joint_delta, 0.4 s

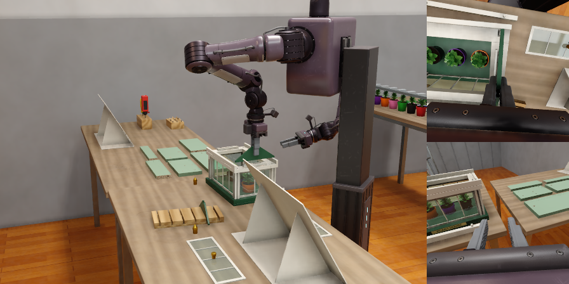R joints 6 70 -99 92 64 23 57, 294 -277 140, 78 56 -26, 59 -81 0, 34. L joints 85 31 -119 132 -68 -25 61, 247 109 204, 0 0 -100, -81 59 0, 6. Torso joints 922. Base. Camera -582 1760 732, 51 -82 -26, -85 -52 -1

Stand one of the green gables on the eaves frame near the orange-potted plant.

R500500500500499500500500 L499492517455490587471494 B500500500
